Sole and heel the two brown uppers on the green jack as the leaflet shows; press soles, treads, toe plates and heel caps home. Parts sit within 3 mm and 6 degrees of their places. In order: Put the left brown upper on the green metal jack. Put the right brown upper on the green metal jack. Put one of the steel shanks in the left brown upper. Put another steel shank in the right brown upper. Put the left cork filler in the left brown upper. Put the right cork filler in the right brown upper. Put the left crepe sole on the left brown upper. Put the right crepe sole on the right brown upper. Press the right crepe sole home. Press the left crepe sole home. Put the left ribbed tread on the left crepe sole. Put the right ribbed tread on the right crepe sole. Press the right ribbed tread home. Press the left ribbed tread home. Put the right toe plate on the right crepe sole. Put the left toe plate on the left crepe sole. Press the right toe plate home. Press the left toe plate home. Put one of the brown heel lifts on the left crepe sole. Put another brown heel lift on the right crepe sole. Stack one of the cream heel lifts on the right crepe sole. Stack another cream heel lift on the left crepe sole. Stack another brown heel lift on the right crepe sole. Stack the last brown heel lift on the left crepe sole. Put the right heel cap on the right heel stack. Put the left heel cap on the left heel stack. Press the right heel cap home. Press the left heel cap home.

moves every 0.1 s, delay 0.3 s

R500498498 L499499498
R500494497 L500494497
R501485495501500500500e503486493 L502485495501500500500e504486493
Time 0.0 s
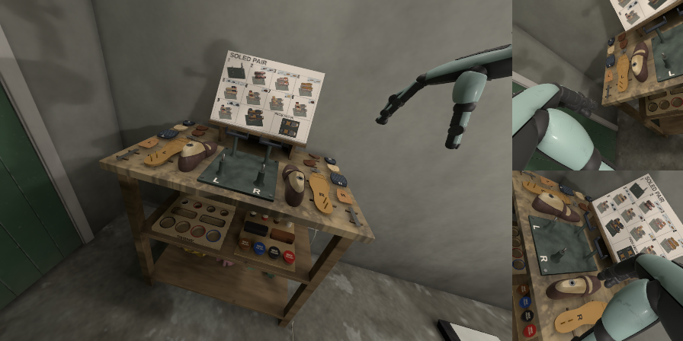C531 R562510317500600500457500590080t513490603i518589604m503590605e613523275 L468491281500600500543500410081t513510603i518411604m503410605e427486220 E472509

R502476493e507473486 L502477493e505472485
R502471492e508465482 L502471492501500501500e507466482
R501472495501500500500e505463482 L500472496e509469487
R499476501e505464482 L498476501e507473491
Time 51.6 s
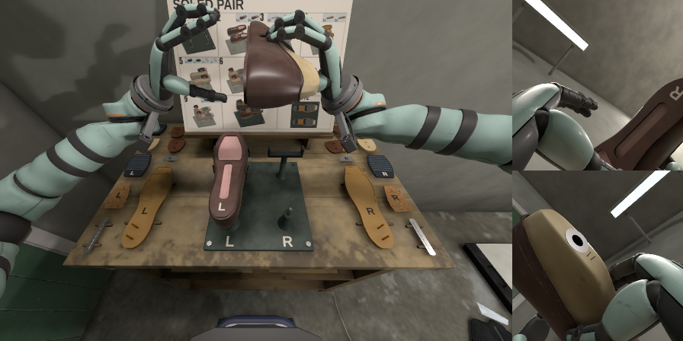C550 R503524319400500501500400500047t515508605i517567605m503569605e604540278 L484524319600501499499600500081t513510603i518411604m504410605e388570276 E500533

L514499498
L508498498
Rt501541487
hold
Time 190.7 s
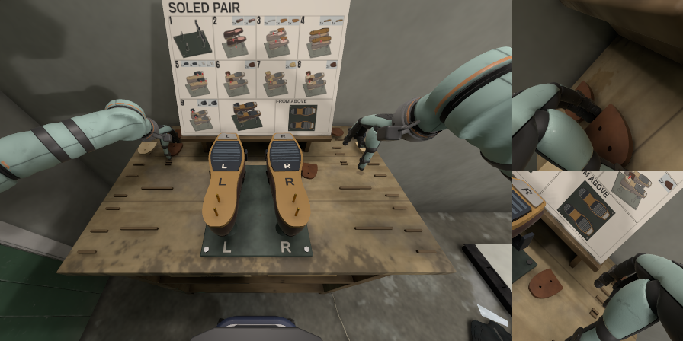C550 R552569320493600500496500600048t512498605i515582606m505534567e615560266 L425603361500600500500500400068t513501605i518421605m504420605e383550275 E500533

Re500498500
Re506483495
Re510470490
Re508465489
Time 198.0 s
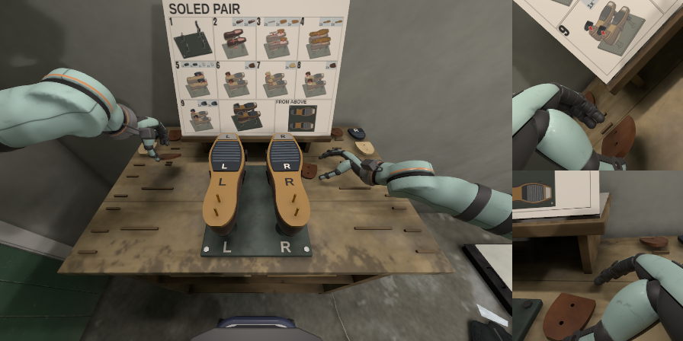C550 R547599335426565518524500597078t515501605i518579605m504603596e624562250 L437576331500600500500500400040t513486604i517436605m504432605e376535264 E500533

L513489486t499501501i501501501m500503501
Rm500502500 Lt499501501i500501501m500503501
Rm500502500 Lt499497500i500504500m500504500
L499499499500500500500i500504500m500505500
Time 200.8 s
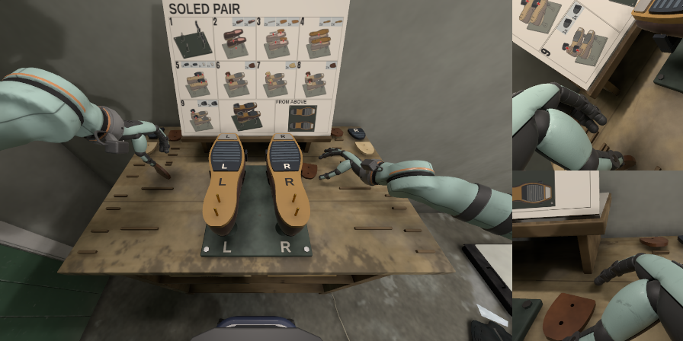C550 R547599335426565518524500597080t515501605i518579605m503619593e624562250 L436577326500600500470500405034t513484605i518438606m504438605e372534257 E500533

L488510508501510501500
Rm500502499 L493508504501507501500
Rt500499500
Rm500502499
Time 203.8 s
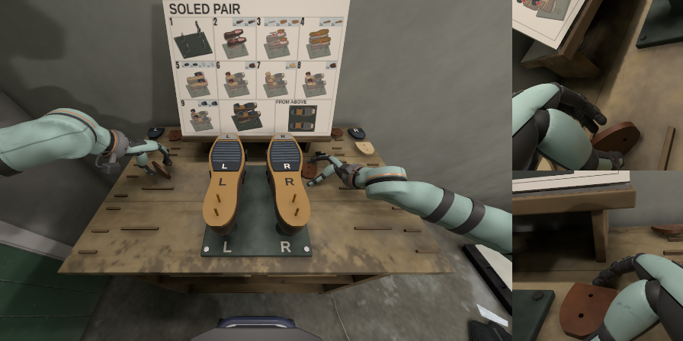C550 R540606338427565519527502596080t513487602i519576605m503629586e620572255 L427595333500600499447499416034t513484605i518438606m504437605e370543256 E500533

Lt500494500i500506500m500505500
Lt500494500i500506500
Lt500495500i500506500m500505500
Lt500495500i500506500m500505500
Lt500496500i500506500m500505500
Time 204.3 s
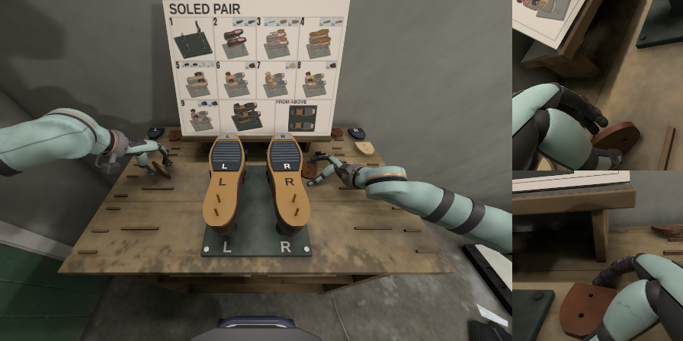C550 R540606338427565519527502596080t513487602i519576605m503629586e620572255 L427595333500600499447499415026t513480605i518442606m504441605e370543256 E500533

Lt500496500i500507500m500505500
Lt500495500i500507500m500505500
Lt500495500i500507500m500505500
Lt500495500i500507499m500505500
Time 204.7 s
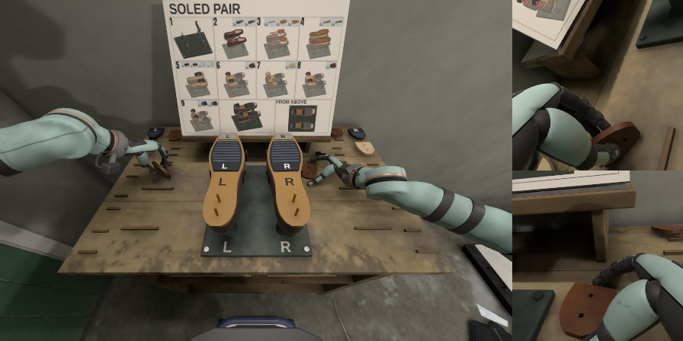C550 R540606338427565519527502596080t513487602i519576605m503629586e620572255 L427595333500600499447499415015t513475605i518449606m504446605e370543256 E500533

Lt500495500i500504499m500505500
Lt500500499i500502499m500505500
Lt500500499
Lt500492498i499506498m500501499
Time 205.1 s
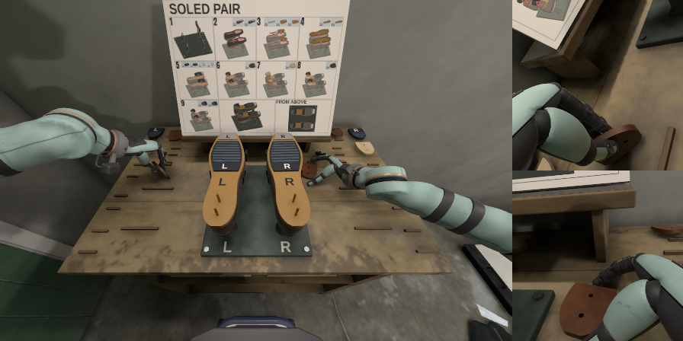C550 R540606338427565519527502596080t513487602i519576605m503629586e620572255 L427595333500600499447499415005t513471605i518455606m504452605e370543256 E500533

Lt501485496i499509497m500501498
Lt501482494i499511496m500502498
Lm500504498
Lt502485495
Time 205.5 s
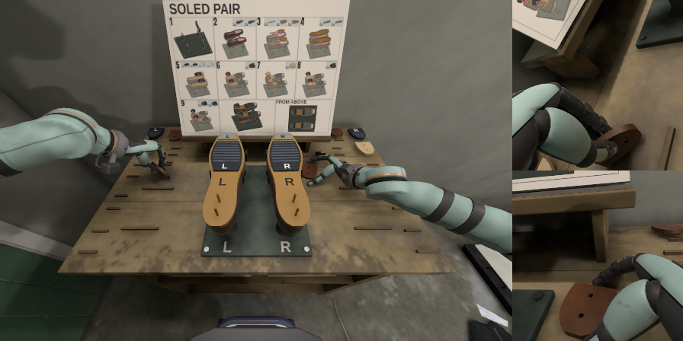C550 R540606338427565519527502596080t513487602i519576605m503629586e620572255 L427595333500600499447499415004t513471605i518456606m504454606e370543256 E500533

Li498512495
hold
hold
R500499499498500497500 L500495499500502500500
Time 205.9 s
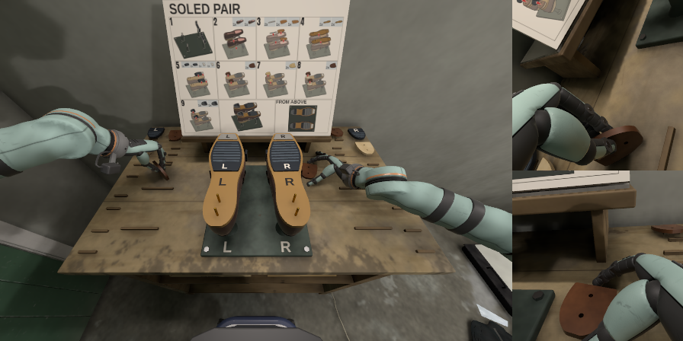C550 R540606338427565519527502596080t513487602i519576605m503629586e620572255 L427595333500600499447499415002t512469605i519456606m503453605e370543256 E500533

R500498499496500495500 L501491499500504501500
R500498499i499497500 L502493500500507501500
L503497500499511501500
Ri499496500 L504498499499515502500
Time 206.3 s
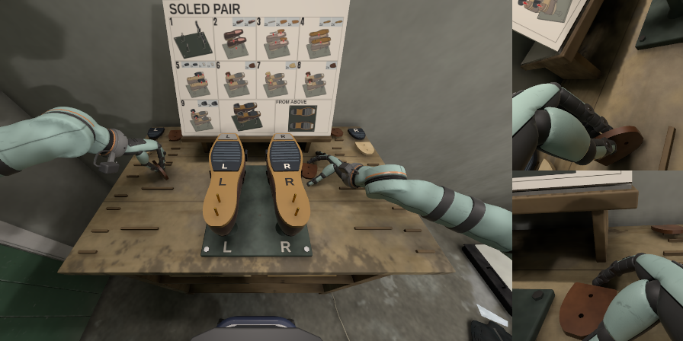C550 R540606338429568518527503596080t512487602i519576605m503629586e619571256 L427594333500600499445499417002t512470605i519456606m503453605e370542256 E500533

R500499499499500500500 L505498499499517503500
L504498499499517503500
L504498499499518503500
L504498499498518503500
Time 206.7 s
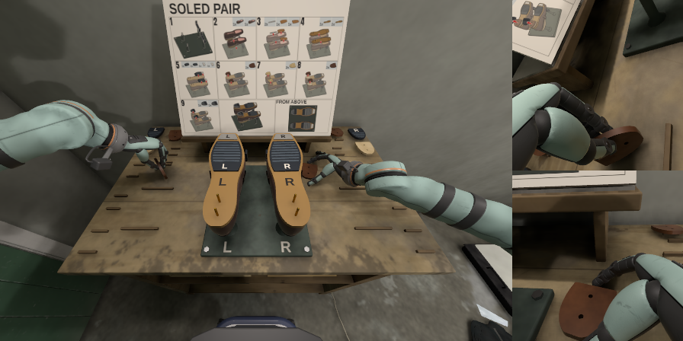C550 R540606338430569517527504596080t512487602i519575605m503629586e619570257 L428593333497600498430497428002t512470605i519456606m503453605e371543257 E500533

L505498499498517503500
L504498499499517503500
L504498499499518502500
L504498498498518502500t504485495m500505497e509502513
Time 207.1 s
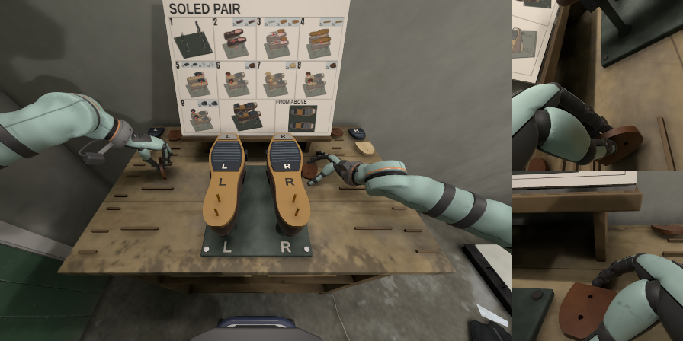C550 R540606338430569516527505596080t512487602i519574605m503629586e619569257 L429593333492600498414492450002t512470605i519456606m503453605e373546262 E500533

L504498498498517503500
L505498499499517503500
L505499499499517503500
L505499499499514505500
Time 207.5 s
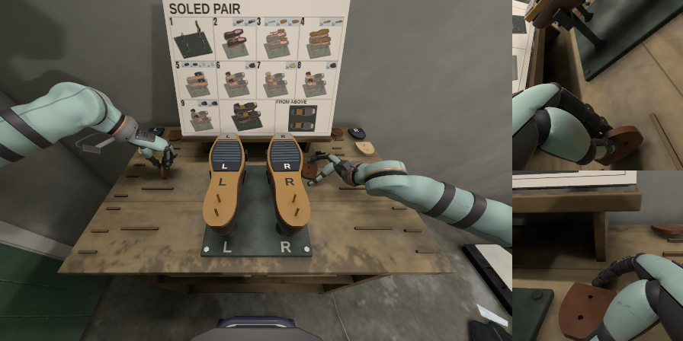C550 R540605338430569516527505596080t512487602i519574605m503629586e619569257 L431593333488599498404488475002t513470605i519456606m503453605e376547267 E500533

L506499499499510507500
L509501499499506511500
L511502499500502514500
L512502498500500515500
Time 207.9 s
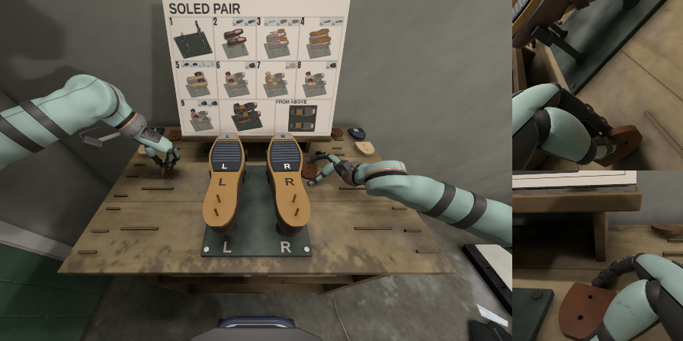C550 R540605337430569516527505596080t512488602i519574605m503629586e619569257 L433593333481598500402481498002t513470605i519456606m503454605e380548272 E500533

L513502498500499516500
L512503499501500516500
L512503499501500515500
L512503499500500515500
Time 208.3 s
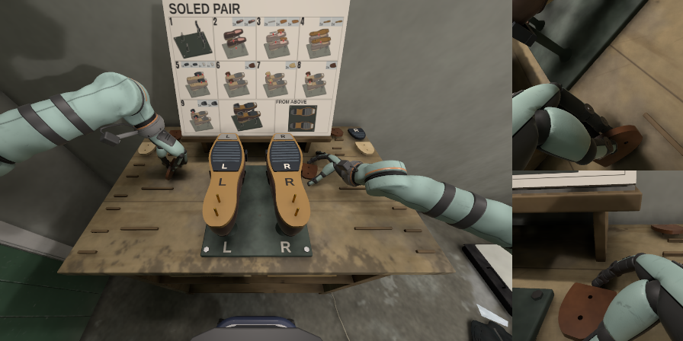C550 R540606337430569516527505596080t512488602i519574605m503629586e619569257 L437594333461592500408461501002t513470605i519456606m503454605e386546278 E500533

L511503499500500515500
L509504499500500511500
L506505498500500507500
L503503499
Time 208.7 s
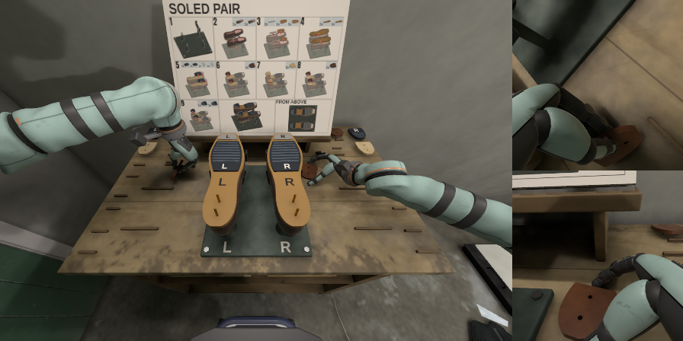C550 R540606337430569516527505596080t512488602i519574605m503629586e619569257 L441596333440580501420440501002t513470605i519456606m503454605e394544285 E500533

L500500499
hold
hold
hold
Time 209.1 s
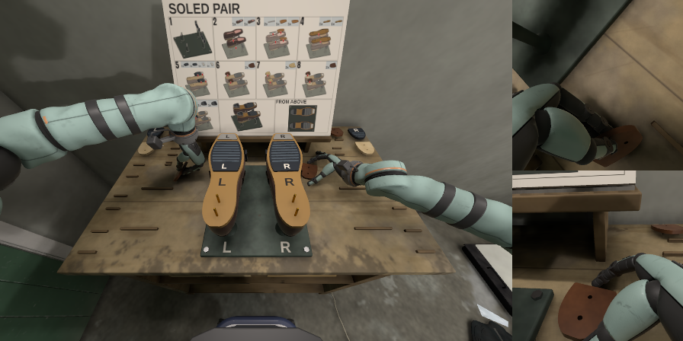C550 R540606337430569516527505596080t512488602i519574605m503629586e619569257 L443598333433574501426433501002t513470605i519456606m503454605e400543288 E500533

hold
L499499499
L499500499
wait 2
Lt502485495i498512495m501504499
hold
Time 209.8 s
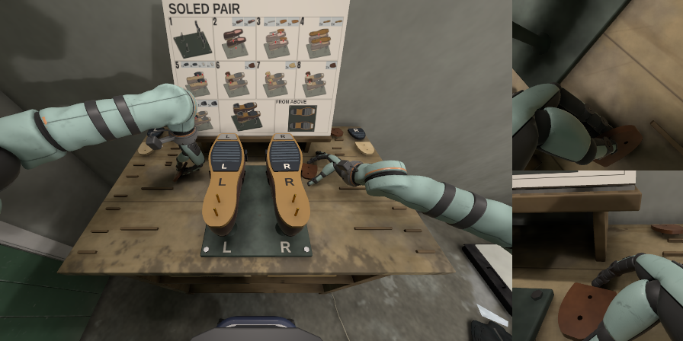C550 R540606337430569516527505596080t512488602i519574605m503629586e619569257 L443598333434575501425433501002t513470605i519456606m503454605e400543288 E500533

Rt495500500i499500500
Rt496505501
Rt497504501
Rt498507502i498493500
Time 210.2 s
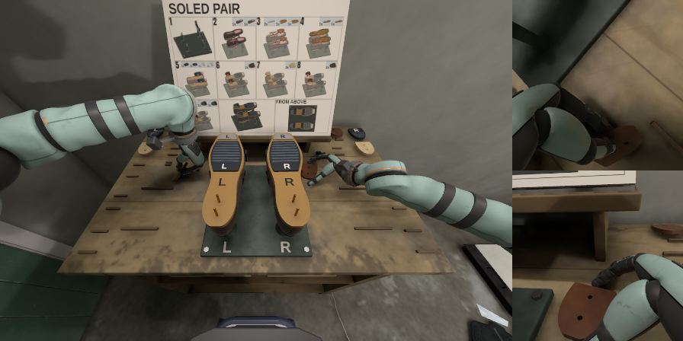C550 R540606337430569516527505596080t512488602i519574605m503629586e619569257 L443598333433575501425433501002t513470605i519456606m504454605e400543288 E500533

Rt498505501
hold
Rt497502500i499498500
Rt497501500i499500500
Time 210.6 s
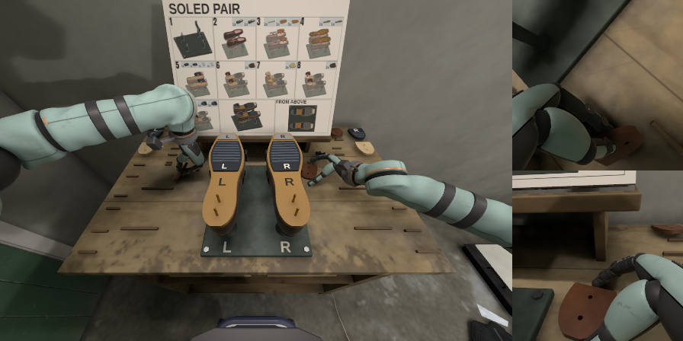C550 R540605337430569516527505596080t509490603i519573605m503629586e619569257 L443598333434575501425434501002t513470605i520457606m504453606e400543288 E500533

Rt497500500i499501500
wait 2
Rt505500500i499500500 Li497513494
Rt505501500i499499500
Rt505501500
Rt504500500
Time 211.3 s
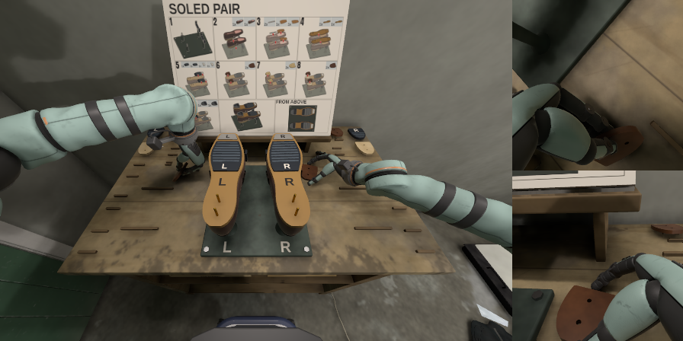C550 R540605337430569516527505596080t509491603i518570605m503629586e619569257 L443598333434575501425434501002t513470605i520457606m504454606e400543288 E500533

Rt501500500 Lt503484494m500505497
hold
Rt499500500
hold
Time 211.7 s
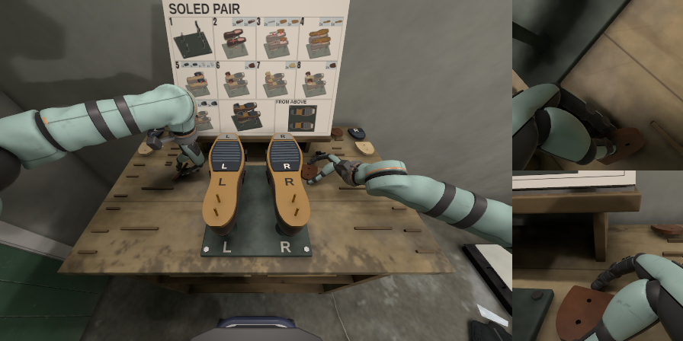C550 R540605337430569516527505596080t514492603i518570605m503629586e619569257 L443598333433575501425433501002t513471605i522458605m504454606e400543288 E500533

Rt499500500
Lt504483494i495511495m500504498
hold
hold
Lt502491498i496506498m500502499
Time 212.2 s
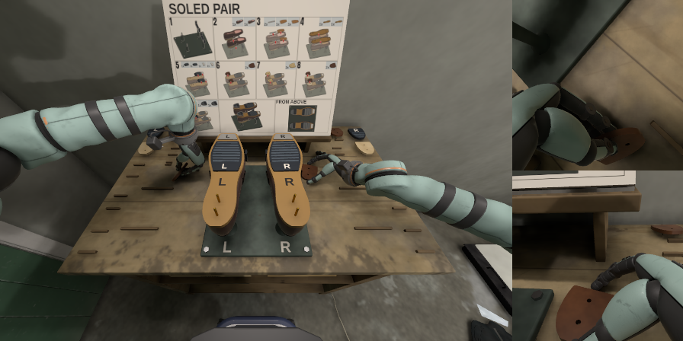C550 R540605337430569516527505596080t514492603i518570605m503629586e619569257 L443598333433575501425433501002t513471605i522459605m504454605e400543288 E500533

Lt499500500i499500500m500501500
Lt499501500i500499500m500499500
Lt499501500i501498500m500498500
Lt500501500i502497500m500497500
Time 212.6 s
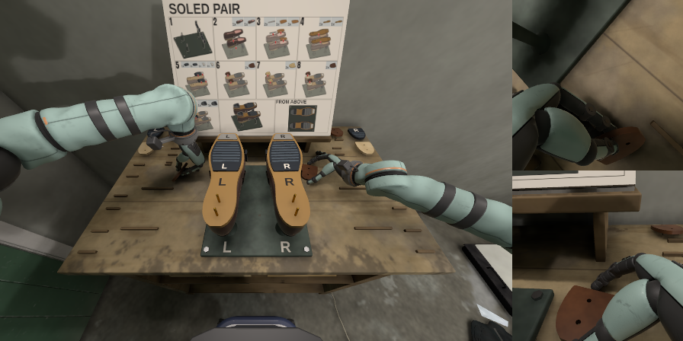C550 R540605337430569516527505596080t514492603i518570605m503629586e619569257 L443598333433575501425433501003t514471605i522458606m504454605e400543288 E500533

Lt500501500i501495500m500496500
Lt500507499i500484499m500491500
Lt500513498i499476498m500487500
Lt500516498i498477498m500483500
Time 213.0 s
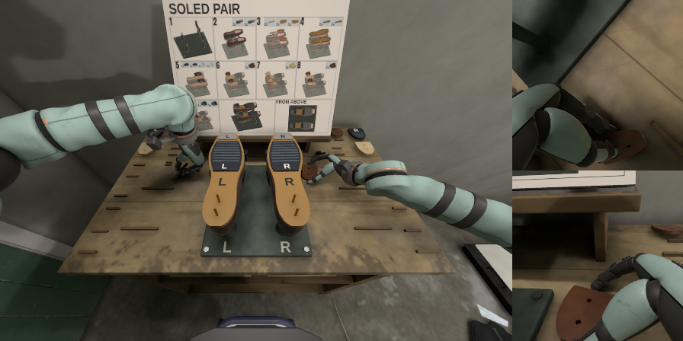C550 R540605337430569516527505596080t514492603i518570605m503629586e619569257 L443598333434575501425434501007t513474606i522458605m504452605e400543288 E500533

Lt500517499i497479499m500482500
Lt500517500i497483501m500481500
Li498487501m499486500
hold
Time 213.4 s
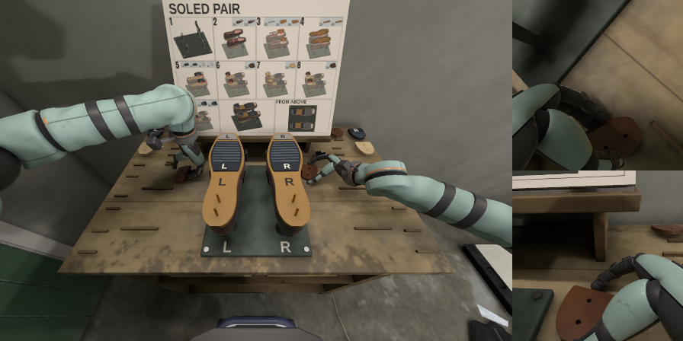C550 R540605337430569516527505596080t514492603i518570605m503629586e619569257 L443598333434575501425434501038t513487604i521436604m504437605e400543288 E500533

hold
Lm500499500
hold
hold
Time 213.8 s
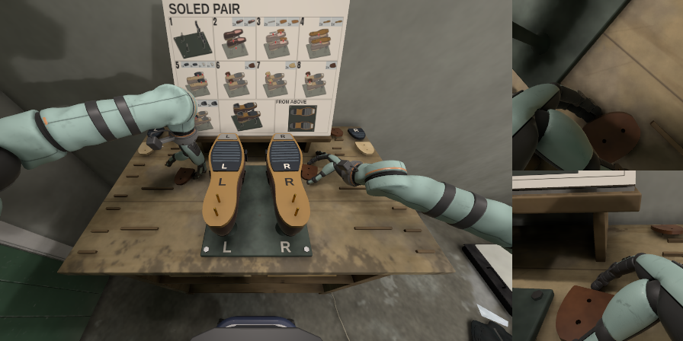C550 R540605337430569516527505596080t514492603i518570605m503629586e619569257 L443598333434575501425434501068t513501604i518421606m503420605e400543288 E500533

hold
L502496499
L507491499
L510487499
L511486499501499500500m500501500
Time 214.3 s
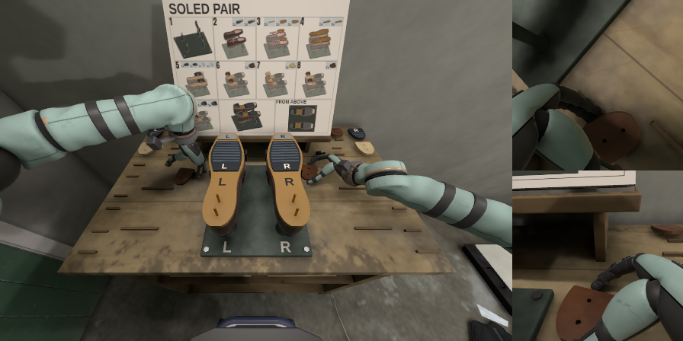C550 R540605337430569516527505596080t514492603i518570605m503629586e619569257 L443598333434575501425434501069t513501604i518420606m503420605e400543288 E500533

L508489499502496498500
L502493499503493497500
L497497498504489495500
L496498498505486493500
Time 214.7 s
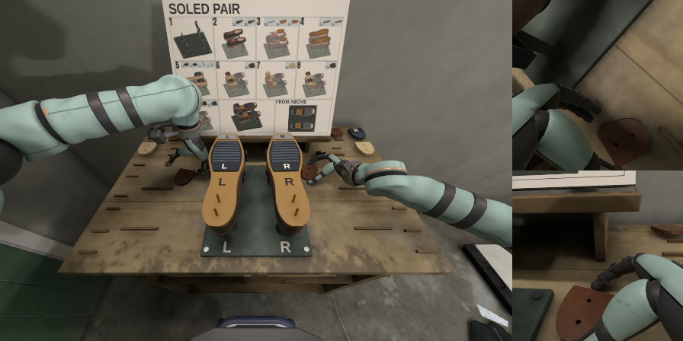C550 R540605337430569516527505596080t514492603i518570605m503629586e619569257 L448593332434575500425434499069t513501604i518420606m503420605e402541289 E500533

L495499498506485493500
L495499497506484493500
L495499497506484493500
L495499498506484493500
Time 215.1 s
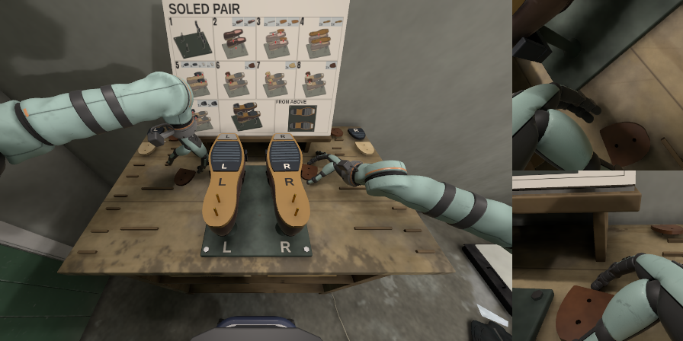C550 R540605337430569516527505596080t514492603i518570605m503629586e619569257 L447592332441580494422441481069t513501604i518420606m503420605e399540287 E500533

L495499498506484492500
L496498498506485492500
L496498497506485493500
L495499497506484493500
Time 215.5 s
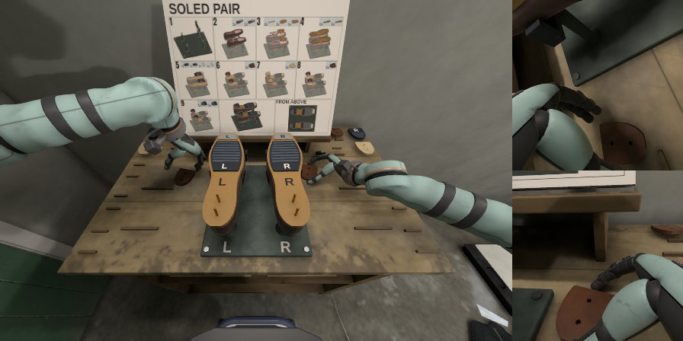C550 R540605337430569516527505596080t514492603i518570605m503629586e619569257 L445593331452587489423452457069t513501604i518420606m503421605e392540282 E500533

L495499497506484493500
L495499497506484493500
L495499497506484492500
L495499497506485492500
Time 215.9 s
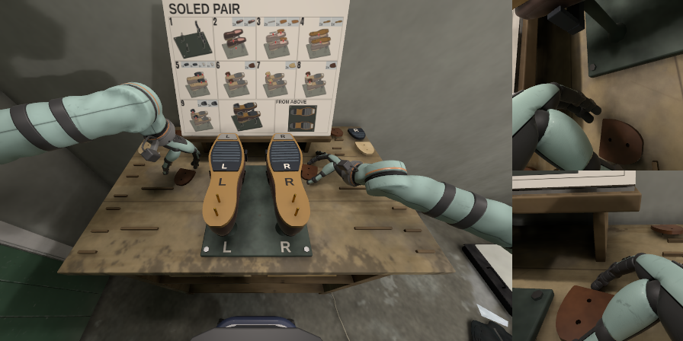C550 R540605338430569516527505596080t514492603i518570605m503629586e619569257 L444593330465593487432466435068t513501604i518420606m503421605e386540277 E500533

L495499497506485493500
L496499497506484493500
L496499497506484493500
L496499496506485493500
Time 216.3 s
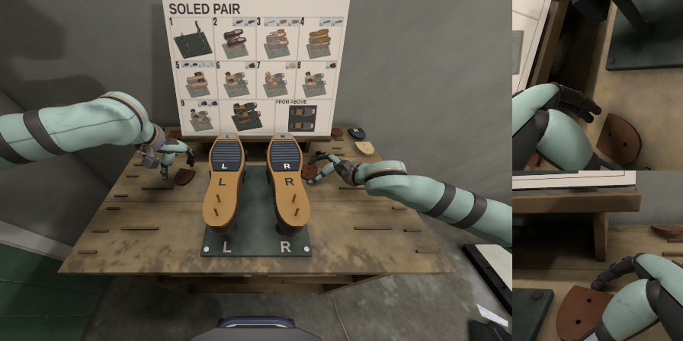C550 R540605338430569516527505596080t514492603i518570605m503629586e619569257 L442593329479597489446479418068t513501604i518420606m503421605e380540271 E500533

L496499496505485493500
L496499497505486493500
L497499498505488495500
L498499498503491496500
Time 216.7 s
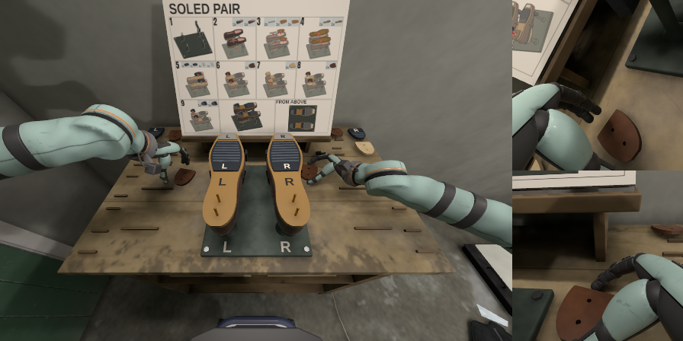C550 R540605338430569516527505596080t514492603i518570605m503629586e619569257 L441593328492600495466492406068t513501604i518420606m503421605e376540266 E500533

L499499498502495498500
hold
L500499499500500500500
hold
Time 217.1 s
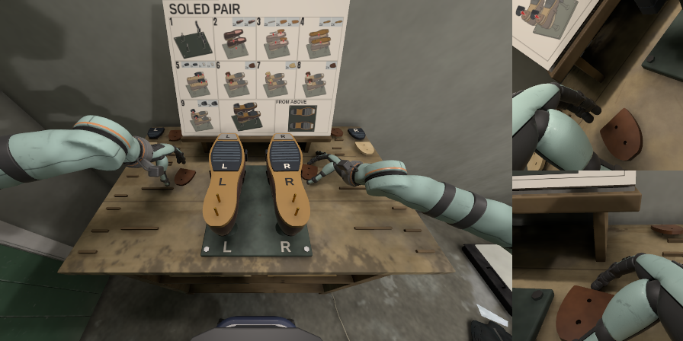C550 R540605338430569516527505596080t514492603i518570605m503629586e619569257 L440593328500600500481500402068t513501604i518420606m503421605e374540263 E500533

hold
Rt500499500
Rt500502501
hold
Rt500503501
hold
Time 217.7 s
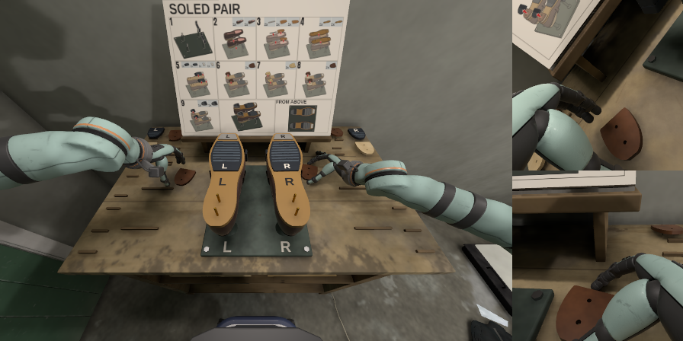C550 R540605338430569516527505596080t514491603i518570605m503629586e619569257 L440593328500600500482500402068t513501604i518420606m503421605e374540263 E500533

hold
Rt500501500
hold
hold
Rt501496499i500501500
Rt500501500i500496500
Rt500501500i500495500
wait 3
Ri500496500 L500498499
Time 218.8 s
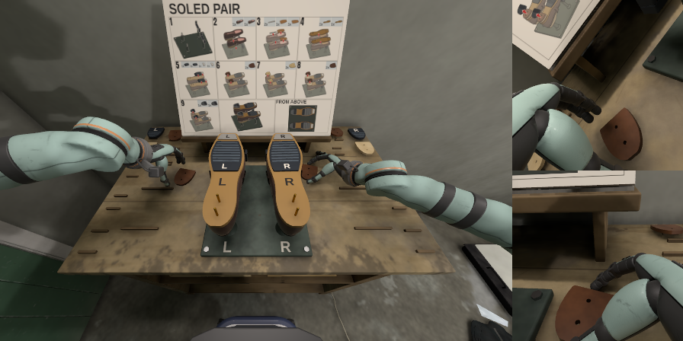C550 R540605338430569516527505596080t514495604i519568605m503629586e619569257 L440594328500600500482500402068t513501604i518420606m503421605e374540263 E500533

hold
Rt500501500i500496500
Ri499496500
Rt500500501
Rt500499500i500496500
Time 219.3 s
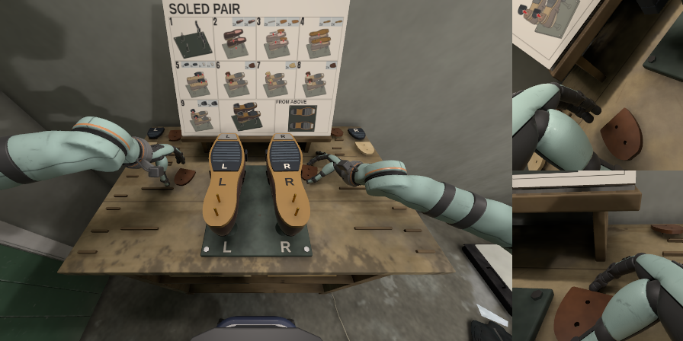C550 R540606338430569516527505596080t514495604i519566606m503629586e619569257 L440593328500600500482500402068t513501604i518420606m503421605e374540263 E500533

Ri500496500 L500500500
Ri500496500 L501506505500498500500
L502513509500497500500
Rt501501500 L502517510500497500500
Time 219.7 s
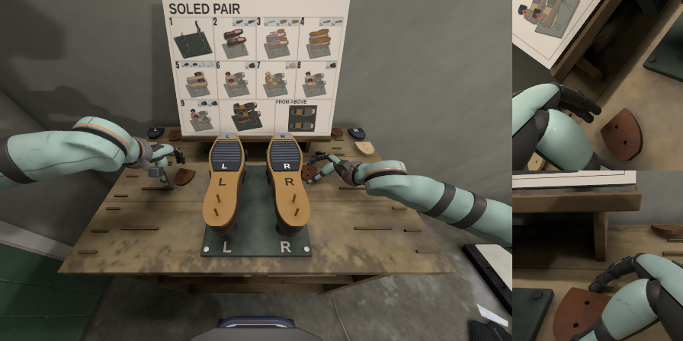C550 R540606338430569516527505596080t514494604i519565606m503629586e619569257 L440593328500600500482500402068t513501604i518420606m503421605e374540263 E500533

Ri500497500 L502518508
Rt502501501i500497500 L501517504501499500500e504508507
L500514500
Rt501502501i499497500 L500507499
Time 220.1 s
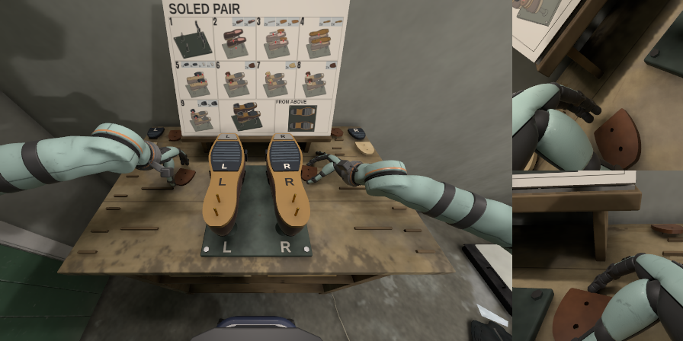C550 R540606337430569516527505596080t514493604i520563606m503629586e619569257 L441600332500600500486500401068t513501604i518420606m503421605e376543266 E500533

Rt499502500 L500502499
Rt497503500i500497500
Rt496503500i500496500
Rt496503500 Lt500496501i500502500m500503501
